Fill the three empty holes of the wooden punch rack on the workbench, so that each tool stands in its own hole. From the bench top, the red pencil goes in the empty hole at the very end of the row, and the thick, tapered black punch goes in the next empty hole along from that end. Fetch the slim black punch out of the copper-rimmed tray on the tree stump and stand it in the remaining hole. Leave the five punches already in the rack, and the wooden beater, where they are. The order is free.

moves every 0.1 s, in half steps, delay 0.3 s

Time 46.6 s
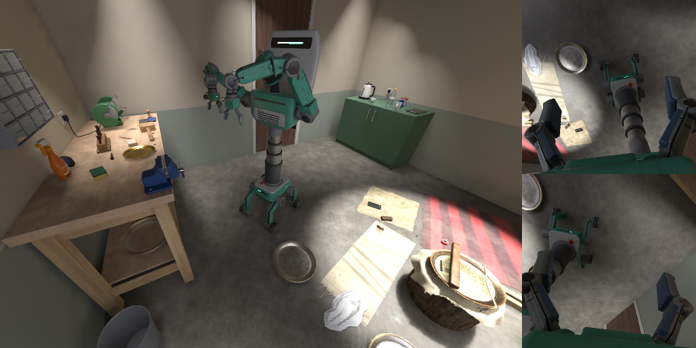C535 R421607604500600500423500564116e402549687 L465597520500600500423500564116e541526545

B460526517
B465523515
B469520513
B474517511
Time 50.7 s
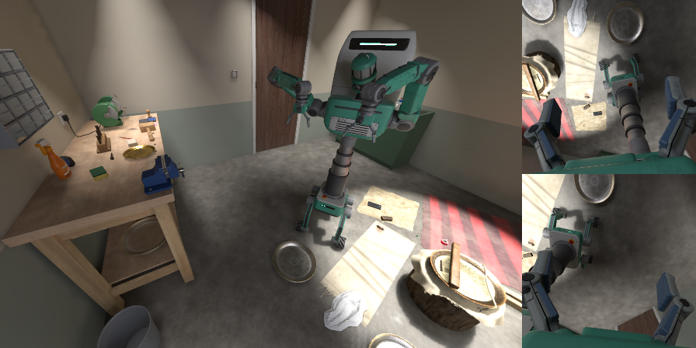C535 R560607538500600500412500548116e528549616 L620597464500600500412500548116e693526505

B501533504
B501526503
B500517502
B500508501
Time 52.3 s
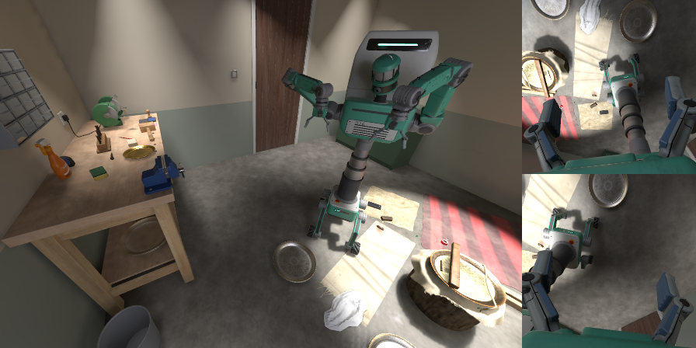C535 R585608522500600500411500546116e552549599 L647598450500600500411500546116e719526492

R504550501e497548497 L504552501e493550496
R504546501e499546498 L504546501e495548497
R502540501e499544498 L504540501e495546497
R502540501e499544498 L504540501e495546497
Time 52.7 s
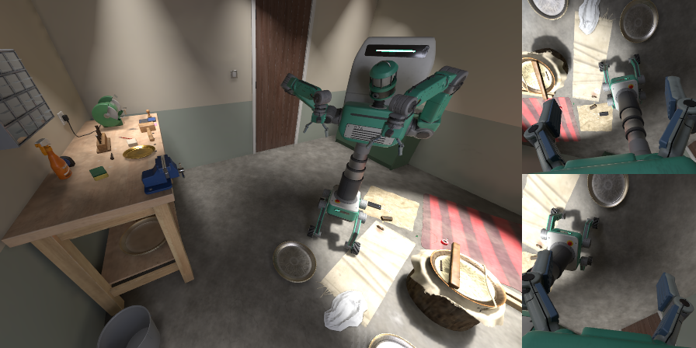C535 R585618522500600500411500546116e551557599 L646608450500600500411500546116e719534492

R502536501e499544498 L504538501e494546498
R504538501e499544498 L502538501e494548498
R504538501e499544498 L501538502e495548497
R504540501e499544498 L503540503e495548497
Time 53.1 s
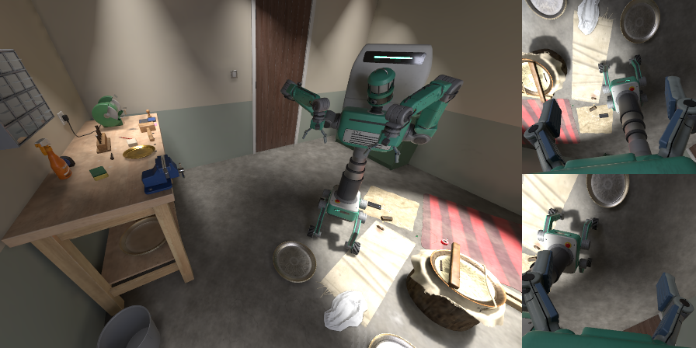C535 R585627522500600500411500546116e551566599 L646617450500600500411500546116e719543492

R502538501e499544498 L504540501e495548497
R502538501e499544498 L504540501e495546497
R504536501e498544499 L504538501e495546497
R504538501e498544499 L504538501e494546498
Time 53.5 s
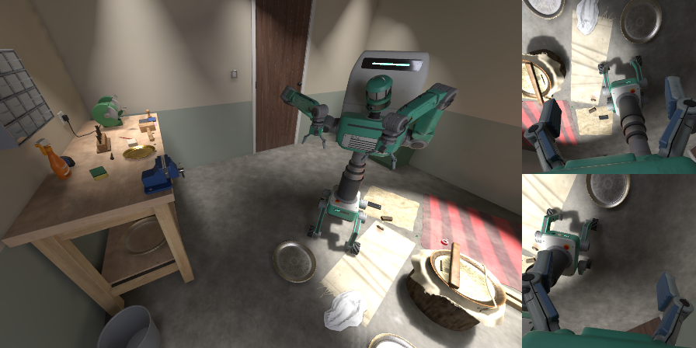C535 R585636522500600500411500546116e551575599 L646626450500600500411500546116e719552492

R504540501e500544500 L502538501e494548498
R502536501e500544500 L502536501e494548498
R502526501e500542500 L502526501e497544497
R502512501e500526500 L504512501e497528497
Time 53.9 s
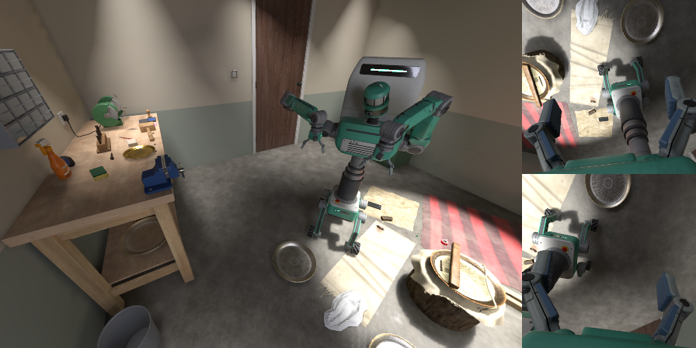C535 R585644522500600500411500546116e551583599 L646635450500600500411500546116e719561492

hold
hold
hold
hold
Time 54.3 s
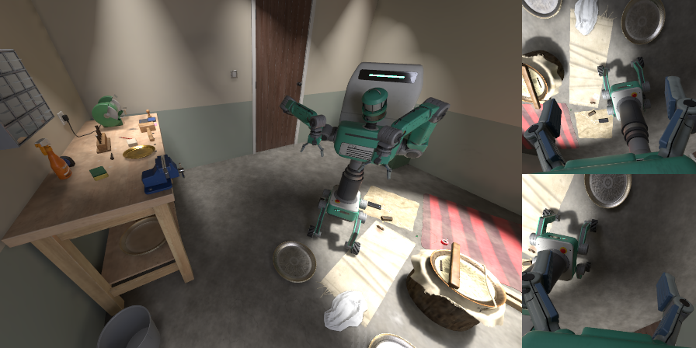C535 R585649522500600500411500546116e552591599 L646640450500600500411500546116e719568492

hold
L515510491
L530524481
L555544463500502500500
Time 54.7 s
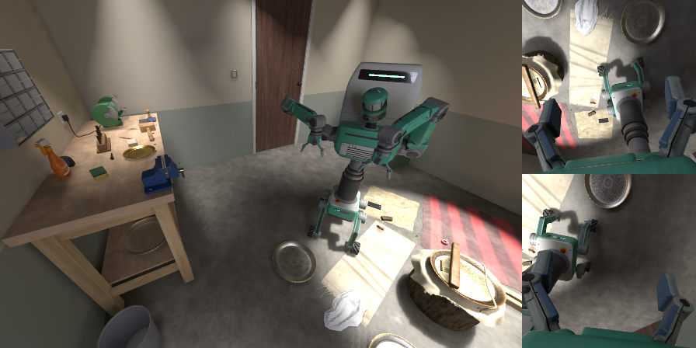C535 R585649522500600500411500546116e552591599 L646639450500600500411500546116e719568492

R504496501 L574558447
L587570438500502500500
L593574438500502500500
L598576443500504500500
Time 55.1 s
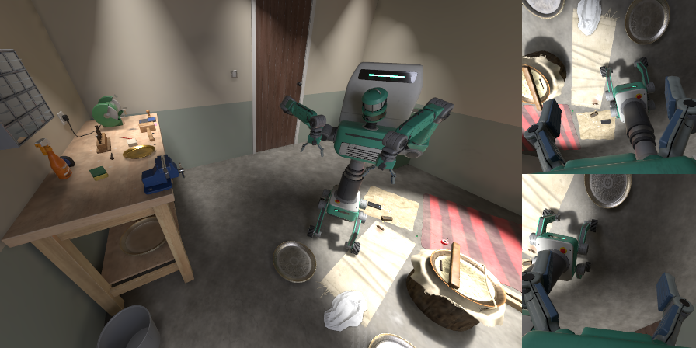C535 R585650522500600500411500546116e552591599 L654646444500600500411500546116e722568490

L601574446
L604574451e552520454
L606574454500502500460
L608572459500504500460
